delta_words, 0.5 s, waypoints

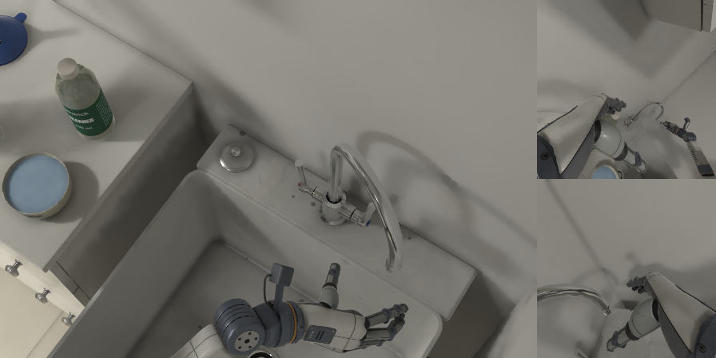R 92 1221 352, 48 56 67, 81 0 -58, 96, tips 15 -12 123, 21 105 124, 4 106 125, -13 106 122, -28 104 102. L -528 1088 693, 69 21 -69, -72 7 -69, 96, tips 15 12 123, 21 -106 124, 4 -106 125, -13 -107 122, -28 -104 102. Camera 1777, -4 91 40, 100 5 0

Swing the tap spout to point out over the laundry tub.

R right 8 down 1 away 7 close 11t500515504i500492503m500497501r500492500l500494503 L right 0
